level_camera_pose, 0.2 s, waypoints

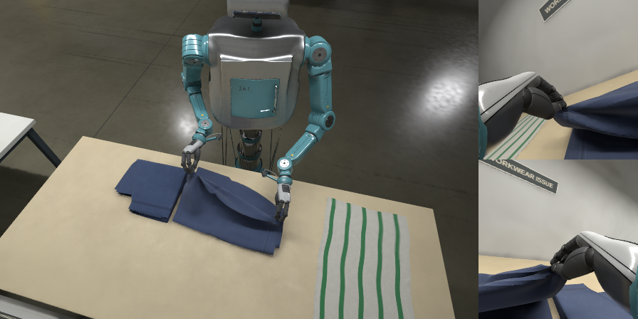R -198 957 664, 3 60 -80, -62 -61 -49, 0, tips 14 46 122, 22 55 125, 3 54 124. L 163 1027 482, -24 71 -67, -17 64 75, 0, tips 13 -53 119, 21 -48 123, 3 -58 126. Base. Camera 1951, 0 80 60, 100 -1 0
R451739416503560420438439451000t500500500i500500500m500500500 L541757370476571433483564575000t500500500i500500500m500500500 B500500500

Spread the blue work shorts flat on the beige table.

R452745422503556417439436454000t504523488i498480490m501491496 L541760374479569431487568572000t505484491i499512494m501513493
